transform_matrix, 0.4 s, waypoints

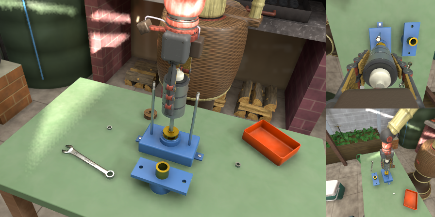R 605 132 170, -1 0 -100, 99 12 -1, 56. Camera 1091 317 547, -72 -31 -62, -44 89 6
matrix: -0.124 0.992 -0.012 0.605 0.992 0.124 -0.002 0.132 0.000 -0.012 -1.000 0.170; gripper: 0.056

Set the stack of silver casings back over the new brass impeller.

matrix: -0.124 0.992 -0.007 0.605 0.992 0.124 0.000 0.132 0.000 -0.007 -1.000 0.150; gripper: 0.046
